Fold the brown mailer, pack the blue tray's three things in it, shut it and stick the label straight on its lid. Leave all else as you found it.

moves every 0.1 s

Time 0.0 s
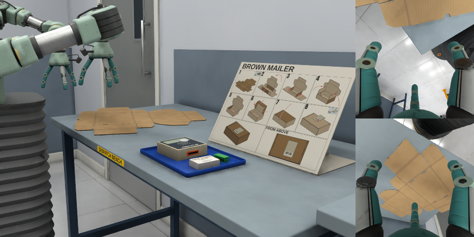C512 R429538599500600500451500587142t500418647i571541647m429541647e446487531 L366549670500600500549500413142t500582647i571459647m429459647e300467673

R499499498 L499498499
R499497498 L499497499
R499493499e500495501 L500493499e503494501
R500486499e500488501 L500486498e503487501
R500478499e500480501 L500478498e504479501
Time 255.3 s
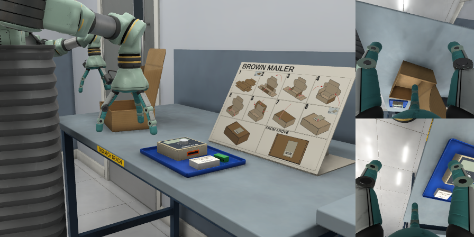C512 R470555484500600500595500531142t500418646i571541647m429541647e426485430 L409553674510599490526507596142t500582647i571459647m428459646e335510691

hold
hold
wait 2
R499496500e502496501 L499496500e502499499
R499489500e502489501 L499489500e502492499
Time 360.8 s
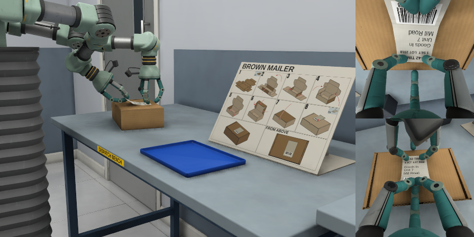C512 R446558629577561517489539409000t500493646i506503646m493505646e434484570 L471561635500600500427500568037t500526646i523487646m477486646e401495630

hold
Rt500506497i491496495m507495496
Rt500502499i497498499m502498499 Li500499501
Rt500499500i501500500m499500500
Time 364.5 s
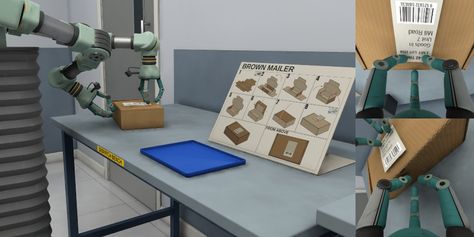C512 R430573623575562524451576457018t500483646i514508647m485508646e431504566 L471561636500600500427500568037t500526647i523487646m477486646e401495629

hold
hold
Lt500503501i503494502
L495504499
L490504497
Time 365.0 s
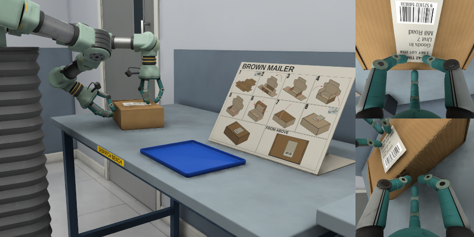C512 R430573623575562524451576457018t500483646i514508647m485508646e431504566 L471561636500600500427500568037t500527646i523487646m477486646e401495630

L483504495t500504501
L478503494i504495502
L474503493t500503501i506497502
Rt500499501 L473504493t500501500i503501501m503502499
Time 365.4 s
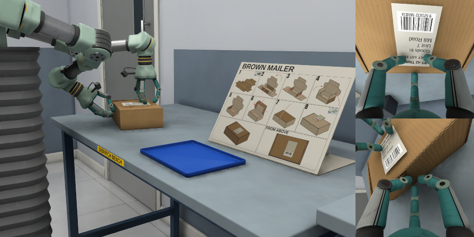C512 R430573623575562524451576457016t500486645i514508647m485508646e431504566 L466561634502600500426501568048t500530647i523482647m468481648e396503638

L472504493t500495498i496507498m511507496
Rt500496502 L472504493t500489496i489511495m521513493
Rt500493503 L473504493t500484494i481514490m533520488
Rt500490505 L473504493t500480491i476515485m544526480
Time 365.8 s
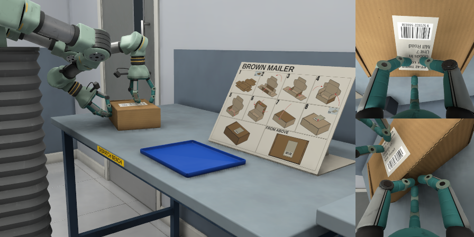C512 R429573623575562524451576457011t500493641i514508647m485508646e431504567 L460561633503600501426502567036t500517642i511494641m458475649e390509646

Rt500486506 L472505492t500484492i480511487m548528477
Rt500482508i501500500 L471506491t500491495i489506493
Rt500478510 L470507489t500497499i497503499m548527479
Rt500475511 L469508489t500503502i504500503m544525484
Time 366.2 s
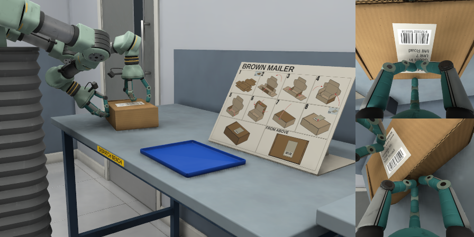C512 R427572622574562524451575457010t500496639i514510646m485508646e430504567 L454561632505600502426502567031t500510639i501497636m449471649e385512650

Rt500472512i502498501 L469508489t500509504i511496506m540523490
Rt500469513 L474508490t500514506i517492508m535520495
Rt500466513i502497501 Lt500509504i512494506m544525495
Rt500463513 Lt500495498i495503497m560535488
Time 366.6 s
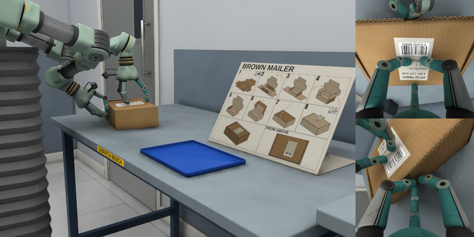C512 R427573622574562524451575457011t500495641i515509647m485508646e430504567 L449561630504600501426502567061t500521644i515491643m433461646e382514654

Rt500461512i502498500 Lt500483491i480512486m573542480
Rt500458512 Lm574543480
Rt500457512 Lt500491495i489506492
Rt500456512i500501500 L489505494t500499500i499502499m569541483
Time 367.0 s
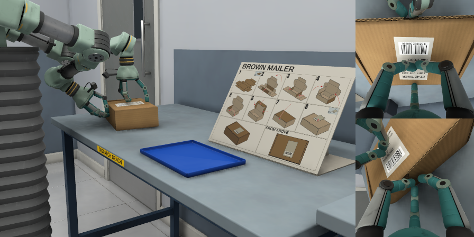C512 R426573622574563524451575457012t500493641i516507647m485508646e430504567 L450561631504600502425502567042t500509638i501497635m435461646e382514654

Rt500455512i499501500 Lt500506503i506498504m561536489
Rt500454511 Lt500512505i513494507m553531495
Rt500462506 L491505497499501504500t500515506i518491509m526516496
Rt500499500 Lt500513506i518491508m493496505
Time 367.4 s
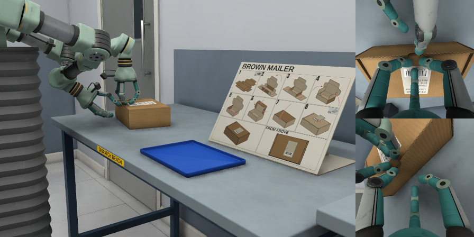C512 R430573623575562524451576457040t500450652i515508647m485508646e431504566 L447563629501600500426501568020t500519643i514491643m485491643e381515654

Rt500511499 Lt500510504
Rt500519498 Lt500509504i508496503m492495504
Rt500524496 Lm492495503
Rt500521495 Lt500506502i505497501m492495503
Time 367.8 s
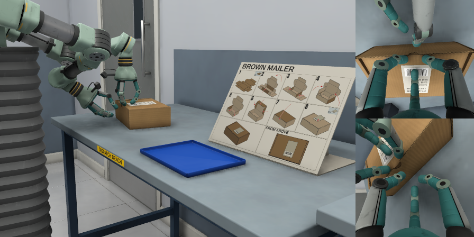C512 R430573623575562524451576457025t500473650i515508647m485508646e431504566 L447562629501600500426500568033t500526646i521487646m480489645e382514654

Rt500514496 Li505498501m492495503
Li505498501m492495503
Lm491495503
R500499499 L501499500
R502500500 L505492502m490494503
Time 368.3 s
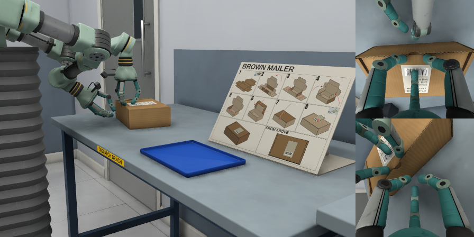C512 R430573623575562524451576457019t500482647i515508647m485508646e431504566 L447562629500600500426500568038t500529647i523486646m478487645e382514654

R505500500500499500500 L515488505500499500500m491495504
R506500501500498500500 L528488510500497500500t500498499i500501500
R507500501 L539490513500496500500t500497499i498501500m502501500
R506500500501498500500 L543494515500496500500t500496499m506503498
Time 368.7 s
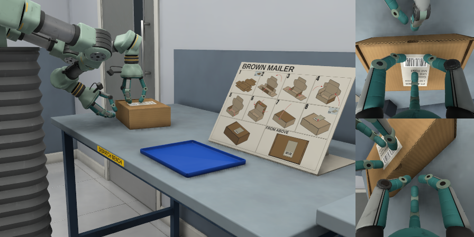C512 R432573624575562525452576456019t500482647i515508647m485508646e432503565 L455559632500600500425500566046t500529647i526486647m470483649e387509650

R506500500501498500500 L541497514501496500500m506504498
R506500500500497500500 L531502511
R506500501500497500500 L520507507501498499500i499500500m502501499
R507501501 L509510504
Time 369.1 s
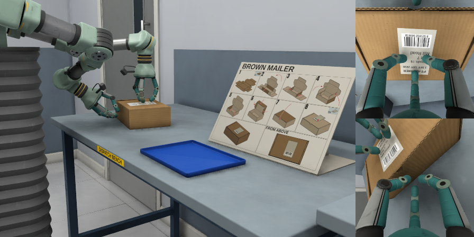C512 R435574624574562527453576455019t500482647i515508647m485508646e433503564 L466560636499600500422499563039t500527647i524486647m476486647e396501639

R505501501500498500500 L503509502
hold
R501499500
Li499500500
